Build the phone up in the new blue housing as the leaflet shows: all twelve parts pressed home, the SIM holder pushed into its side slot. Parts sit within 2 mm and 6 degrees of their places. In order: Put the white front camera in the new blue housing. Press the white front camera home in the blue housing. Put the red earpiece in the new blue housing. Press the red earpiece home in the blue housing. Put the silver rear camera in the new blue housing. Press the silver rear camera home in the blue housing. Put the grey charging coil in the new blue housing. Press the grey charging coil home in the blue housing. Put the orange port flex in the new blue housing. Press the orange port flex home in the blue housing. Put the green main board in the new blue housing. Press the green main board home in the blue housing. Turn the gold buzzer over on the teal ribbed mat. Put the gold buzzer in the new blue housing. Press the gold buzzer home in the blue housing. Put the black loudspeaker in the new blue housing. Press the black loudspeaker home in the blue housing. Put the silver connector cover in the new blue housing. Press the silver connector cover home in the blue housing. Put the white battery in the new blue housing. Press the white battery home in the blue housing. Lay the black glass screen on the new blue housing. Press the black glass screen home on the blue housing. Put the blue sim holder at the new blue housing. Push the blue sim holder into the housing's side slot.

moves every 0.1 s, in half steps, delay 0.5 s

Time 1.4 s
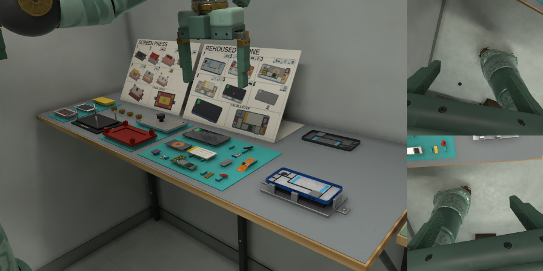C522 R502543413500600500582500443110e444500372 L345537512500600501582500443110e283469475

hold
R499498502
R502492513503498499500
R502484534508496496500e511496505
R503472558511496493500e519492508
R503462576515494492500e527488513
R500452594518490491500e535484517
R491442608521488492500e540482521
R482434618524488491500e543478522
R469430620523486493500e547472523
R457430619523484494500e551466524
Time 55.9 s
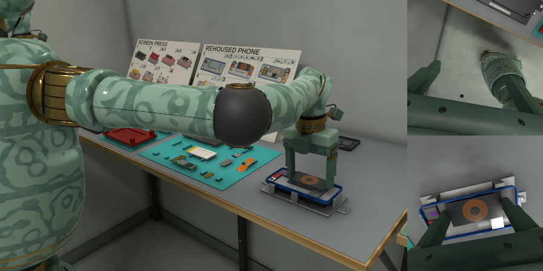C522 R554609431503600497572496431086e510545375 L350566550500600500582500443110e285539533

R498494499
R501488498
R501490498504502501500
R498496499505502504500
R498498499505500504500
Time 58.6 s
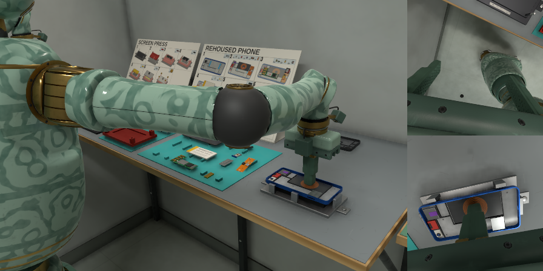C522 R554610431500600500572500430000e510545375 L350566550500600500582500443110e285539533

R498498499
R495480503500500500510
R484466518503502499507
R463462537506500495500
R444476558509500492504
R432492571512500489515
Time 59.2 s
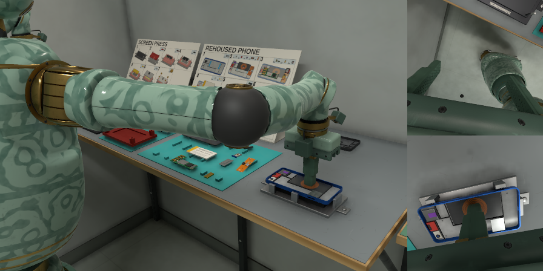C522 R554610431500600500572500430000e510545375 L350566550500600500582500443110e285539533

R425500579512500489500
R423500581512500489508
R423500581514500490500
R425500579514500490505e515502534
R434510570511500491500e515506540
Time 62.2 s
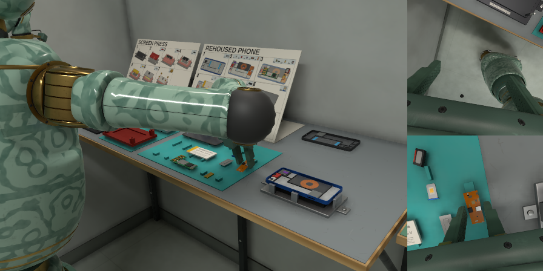C522 R521614468518597518571500430029e514549387 L350566550500600500582500443110e286539533

hold
R500500500
hold
hold
R499482497
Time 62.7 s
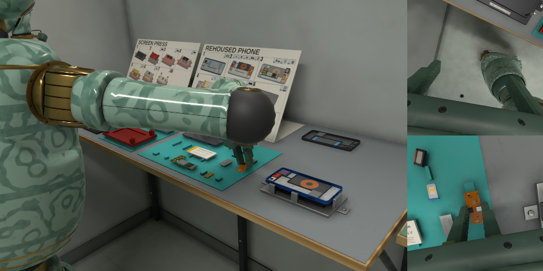C522 R521614468518597519571501430022e514549386 L350566550500600500582500443110e286539533

R499464496
R509450486497500501500
R521450473495500503500
R543468449494500505500
R560488427493500508500
R570498415491500510500
R573500412489500507500
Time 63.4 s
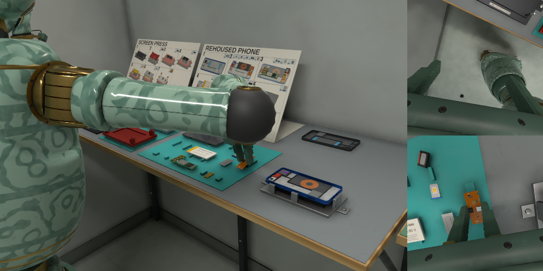C522 R521611468518596519571501430021e514548386 L350566550500600500582500443110e286539533

R573500414489500507500
R573500412491500508500
R573500412491500508500
R573500414489500507500
R569500419489500507500
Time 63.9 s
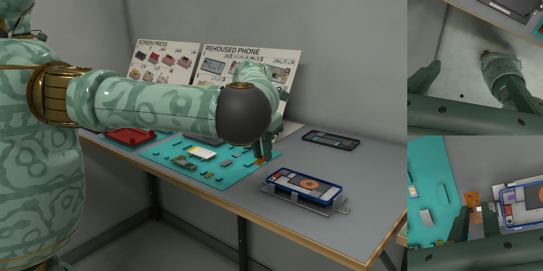C522 R533604453512598514571501430021e510545375 L350566550500600500582500443110e286539533

R560502429489500507500
R541506450
R523510472
R510508487
hold
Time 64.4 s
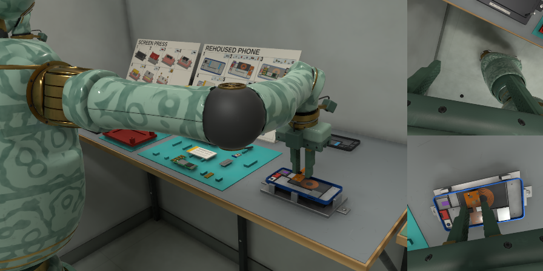C522 R554604428504600505572501430021e507543369 L350566550500600500582500443110e286539533

hold
hold
hold
hold
R499498502
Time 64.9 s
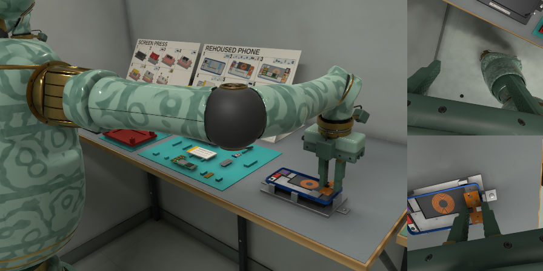C522 R562606419501600502572500430021e507543370 L350566550500600500582500443110e286539533

hold
R499500502
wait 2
R499504497499500502500
R499508497
R501512498
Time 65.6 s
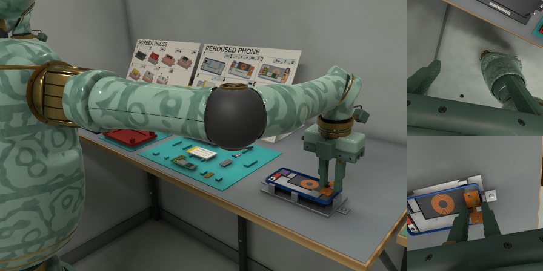C522 R562606419501600501572500430021e507543370 L350566550500600500582500443110e286539533

R500510500
R500504500502500501500
R500500500502500501510
R500498500500500500505
hold
R500496500
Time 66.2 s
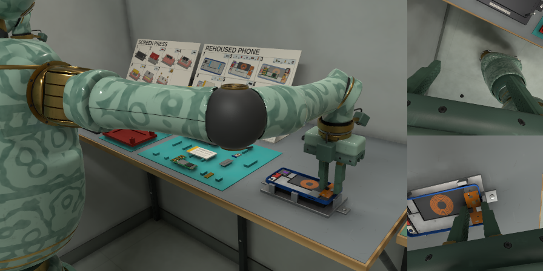C522 R562608419500600501572500430021e508544370 L350566550500600500582500443110e286539533

R498494499
hold
R498498499497502501500
hold
R500500500498500499474
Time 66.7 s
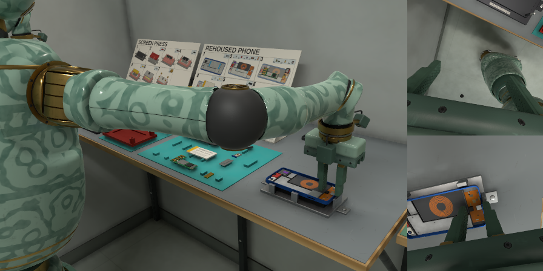C522 R562608419500600501572501430026e508544371 L350566550500600500582500443110e286539533

hold
R498498499
hold
hold
hold
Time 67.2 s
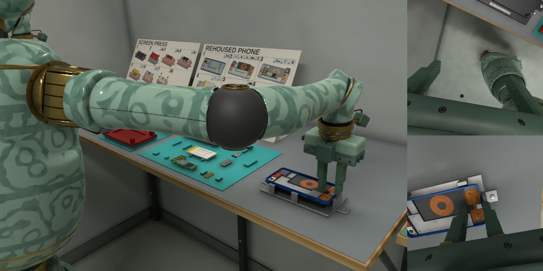C522 R562608419500600500571500430024e508544371 L350566550500600500582500443110e286539533

R500504500
R500508500
R498512499
R498512499
R498512499
R500516500
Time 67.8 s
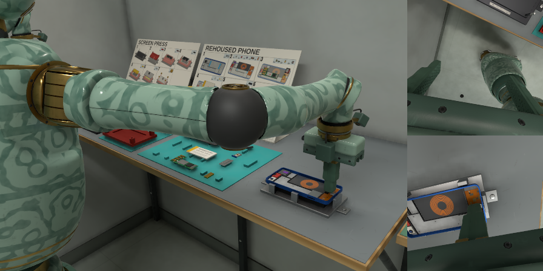C522 R562608419500600500571500430000e508544371 L350566550500600500582500443110e286539533

hold
hold
hold
R498496499
R495480503499500502510
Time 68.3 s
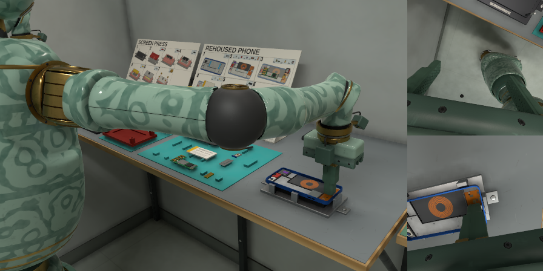C522 R561609419501600500571500430000e508544371 L350566550500600500582500443110e286539533

R474468517502500501509
R447468536500500500514
R424480550500500500500
R412494561500500500516
R406500565
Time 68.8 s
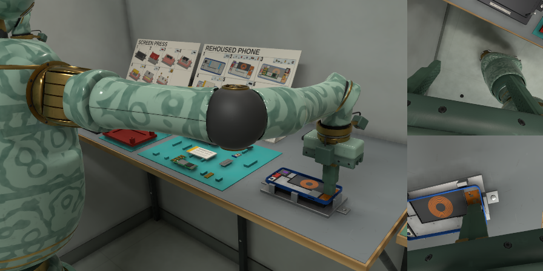C522 R561609419500600500571500430000e508544371 L350566550500600500582500443110e286539533

R404500566499500502512
R404498566
R405500565501500503513
R404500566e520504538
R405500565501500503512
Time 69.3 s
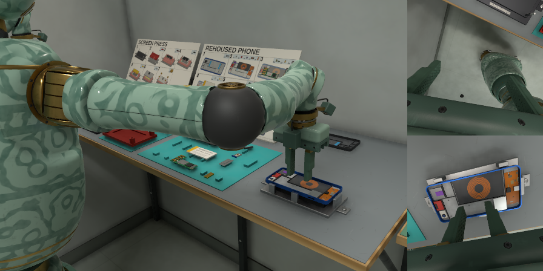C522 R542604432501600500571499430032e507543369 L350566550500600500582500443110e286539533

R406498565
R403500564499500502512
R404498566
R404498566500500500512
R405500565
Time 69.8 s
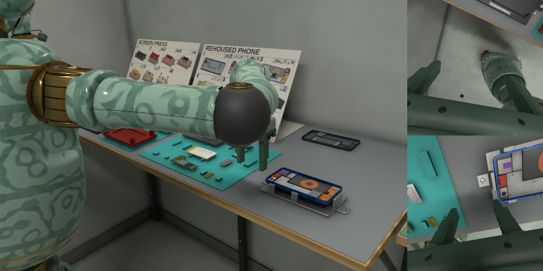C522 R518604450500600500571500430069e511545378 L350566550500600501582500443110e286539533

R408500561501500503509
R418510556
R433520546
R460528527
R482528511
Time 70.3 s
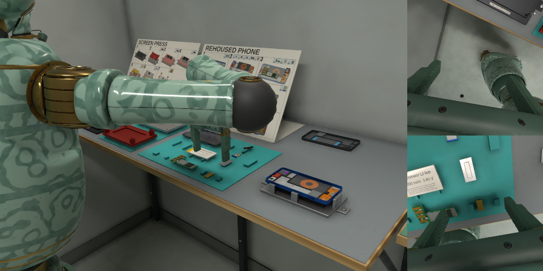C522 R495604466500600500571499430093e516547394 L350566550500600501582500443110e286539533

R496518501
hold
hold
hold
R500510500501498498497
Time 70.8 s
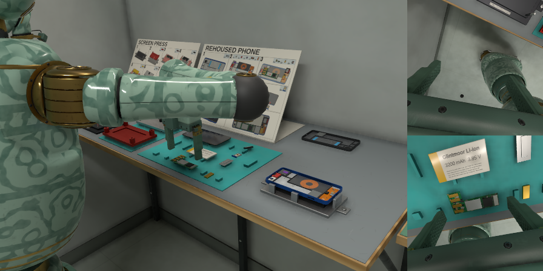C522 R479608477500600500571500430102e516550415 L350566550500600500582500443110e286539533

R501520498
R501522498
R500518500
R498510499
hold
hold
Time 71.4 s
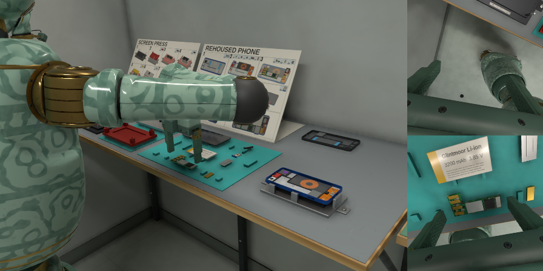C522 R479611478500600500571500430099e516552415 L350566550500600500582500443110e286539533

R500498500500500500496
hold
R500500500
R501500498500500500497
hold
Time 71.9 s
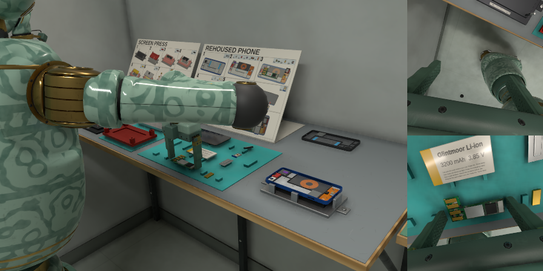C522 R479615477500600500572500430099e516554415 L350566550500600500582500443110e286539533

R500498500500500500496
hold
hold
hold
R499484497
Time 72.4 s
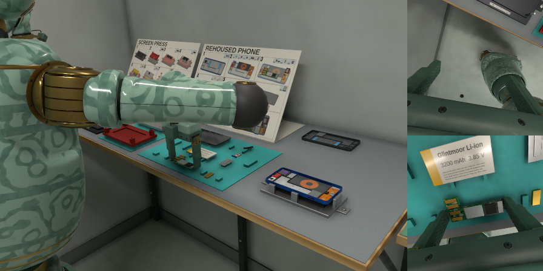C522 R479615477500600500572500430092e516554415 L350566550500600500582500443110e286539533

R501466498
R509452492
R520448483
R544464466
R568486450
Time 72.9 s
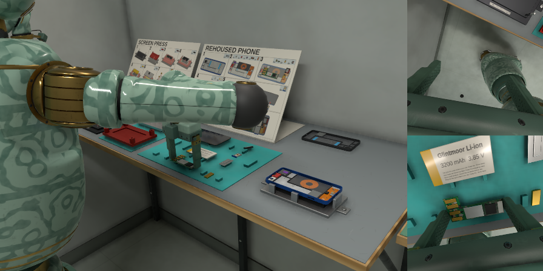C522 R479614477500600500572500430091e516554416 L350566550500600500582500443110e286539533

R582498439
R587500437
R586500439
R586498439
R587498437
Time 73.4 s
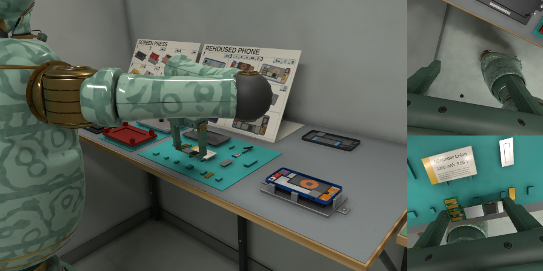C522 R485604472500600500572500430091e517548409 L350566550500600500582500443110e286539533

R587500435
R587500437
R587500437
R587498437501500498500
R584498438
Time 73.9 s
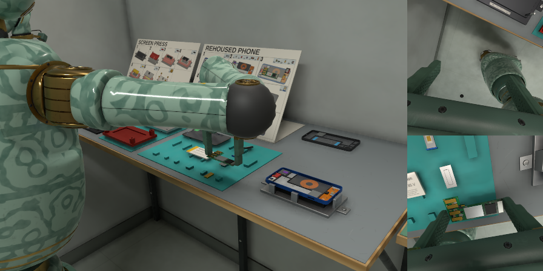C522 R508604456500600500572501430091e514546386 L350566550500600500582500443110e285539533

R579502443
R570504450
R548510467
R525514481
R509510492
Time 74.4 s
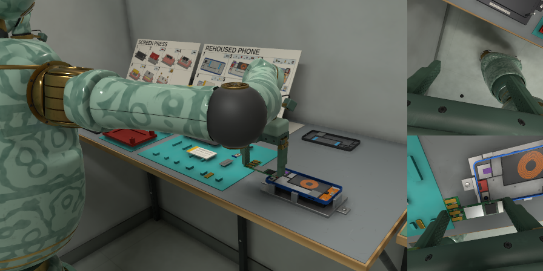C522 R533604437500600501572501431091e507543369 L350566550500600500582500443110e286539533

hold
hold
hold
R499504502
R499510502
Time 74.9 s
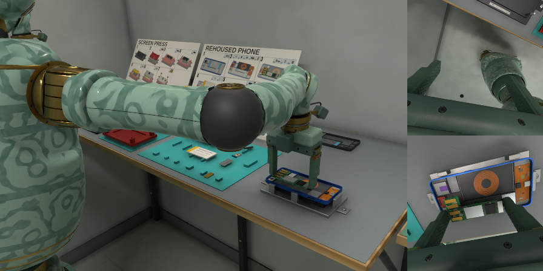C522 R544606429500600501572501430091e506543368 L350566550500600500582500443110e286539533

R497512501
R498510499501502503500
hold
R500500500500500500506
hold
hold
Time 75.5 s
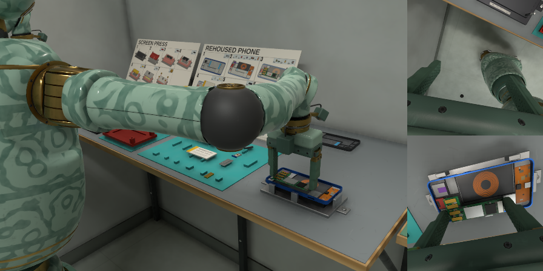C522 R544608430500600501572500430091e506543368 L350566550500600500582500443110e286539533

hold
hold
R500494500
R498490499
R497492497
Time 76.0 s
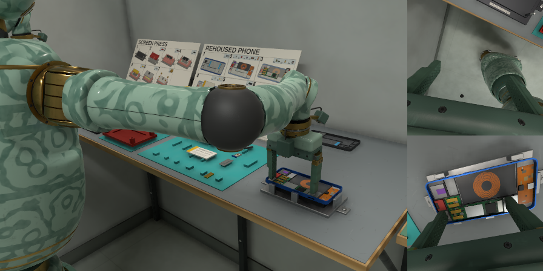C522 R544609430500600501572501430097e506543368 L350566550500600500582500443110e286539533

R495498496498500499500
R497500497
hold
hold
R498498499500502500460
R498498499500502500460
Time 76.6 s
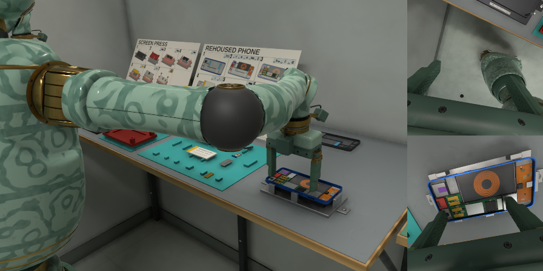C522 R543608430500600501571501430097e506543368 L350566550500600500582500443110e286539533

R500500500500500500460
R500500500500498500460
R500500500500500500460
R500498500500500500460
R501498498500500500476
hold
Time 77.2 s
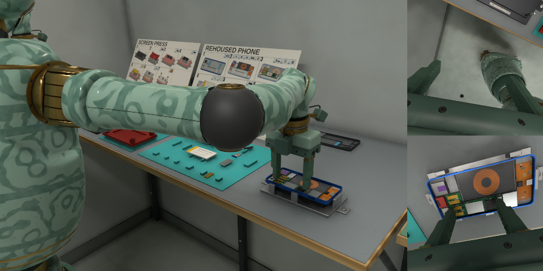C522 R543608429500600500571500430057e506543368 L350566550500600500582500443110e286539533

R498500499
hold
hold
hold
R500504500
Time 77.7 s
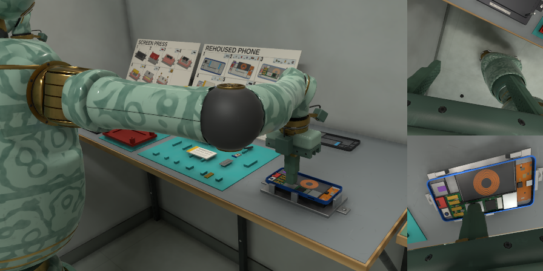C522 R543608429500600500571500430000e506543368 L350566550500600500582500443110e286539533

R500510500
R501514498
R501514498
R500512500
R500516500
R501516498500500500500
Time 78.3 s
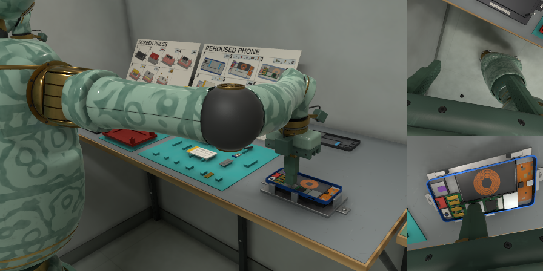C522 R543608430500600500571500430000e506543368 L350566550500600500582500443110e286539533

hold
R501514498
hold
hold
R500496500
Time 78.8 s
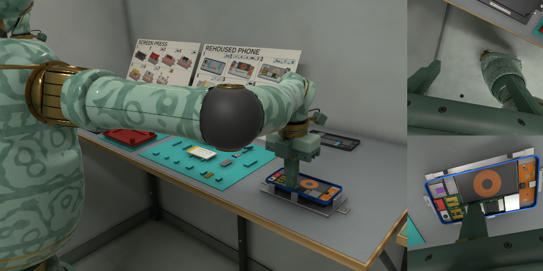C522 R543610429500600500571500430000e506543368 L350566550500600500582500443110e286539533

R497480501500498500510
R484468510508488500506
R469468520516474501509
R455482530525458499500
R444494539532448499507
R436500543534444500500e484498472
R433500546534442500506e486504479
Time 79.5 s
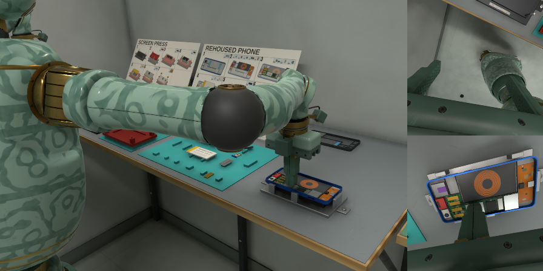C522 R543607430500600501572500431009e506543368 L351566550500600500582500443110e286539533

R431500546535442501500
R432500544535442502505
R430498543535440502500
R431498541535440501506
R431498541535442501500
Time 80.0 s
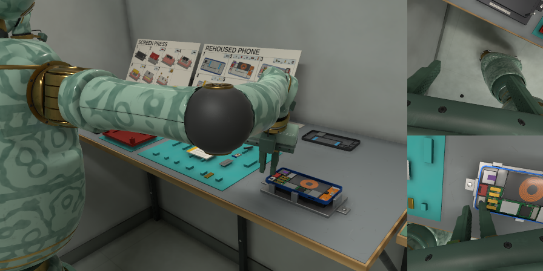C522 R529604439495597525594513468020e502541361 L350566550500600500582500443110e286539533

R431498539535442501505
R437500535535442502500
R445502529533446502500
R452516525527458502500
R461530519516472501500
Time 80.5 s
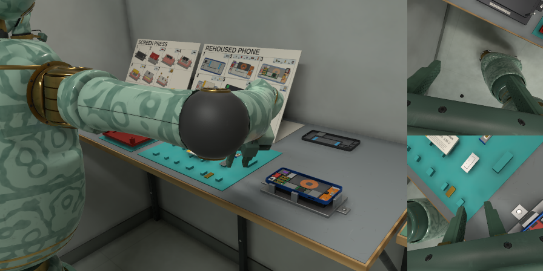C522 R511604451476586546596514525031e500541359 L350566550500600500582500443110e286539533

R475534513508486500500
R490528505503496499503
R498518499
hold
R500500500
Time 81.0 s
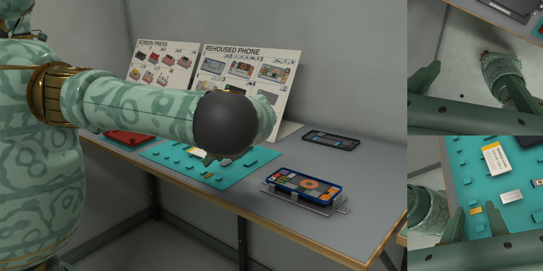C522 R497607459453572551575502566036e504544364 L350566550500600500582500443110e286539533

hold
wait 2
R501506498502500501495
R501512498
R499516497
R498512499
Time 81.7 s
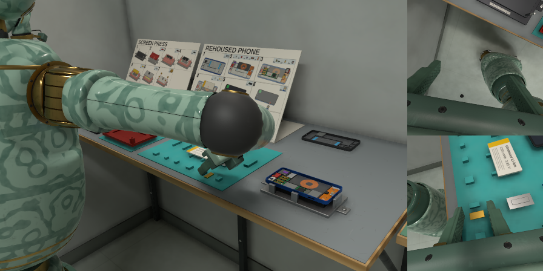C522 R495612461451571551572500569039e506545367 L350566550500600500582500443110e286539533

R500506500
R500502500
hold
R498500499500500500497
hold
R500498500500500500496
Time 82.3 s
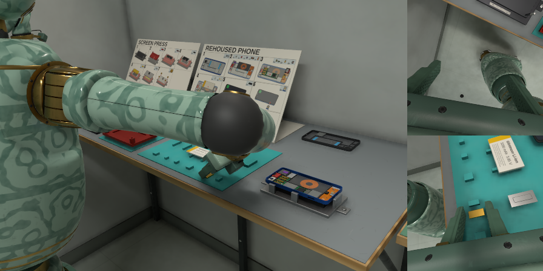C522 R495614460451570551572500569034e506546368 L350566550500600500582500443110e286539533

hold
hold
R501500498500500500496
hold
hold
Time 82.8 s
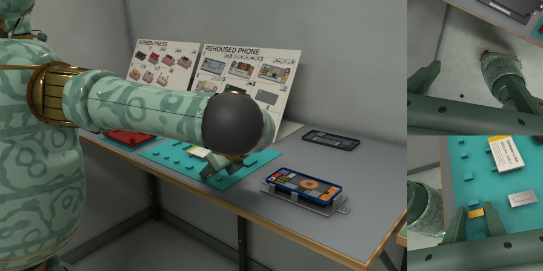C522 R495615460451570551572500569027e506546368 L350566550500600500582500443110e286539533

hold
R498484499
R498470499497498497500
R501472498484498485500
R504482495467498471500
R506490494458498460500
R509494492454500452500
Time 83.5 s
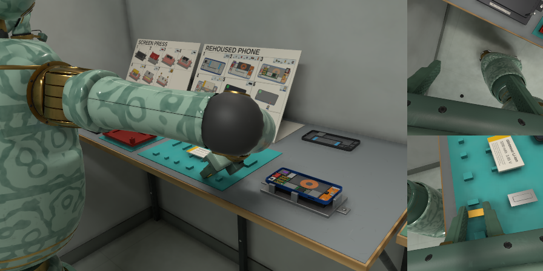C522 R495614460451570551572500569026e506545368 L350566550500600500582500443110e286539533

R509498492451500449500e533500569
R509500490449500449500e537494591
R511502491451498449500
R512504489451498449500
R512508489450498451500
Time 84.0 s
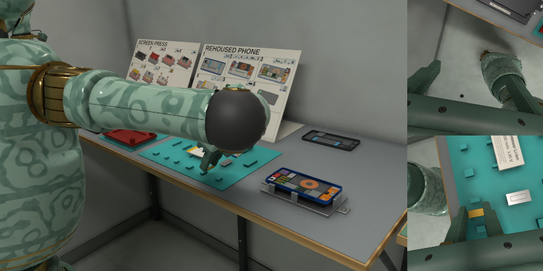C522 R495609459468589531571501570026e507545370 L350566550500600500582500443110e286539533

R510510488448498450500
R510512488449498449500
R509510490453498450500
R509508490462498461500
R507506492473500473500
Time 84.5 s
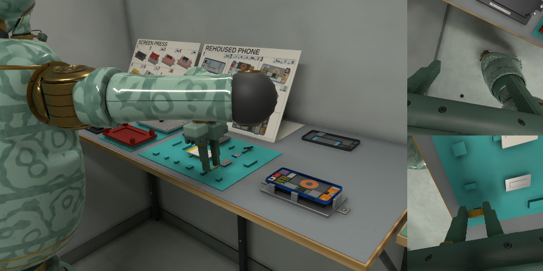C522 R498610457511599489571500570026e516544393 L350566550500600501582500443110e286539533

R504504495486500485500
hold
hold
hold
hold
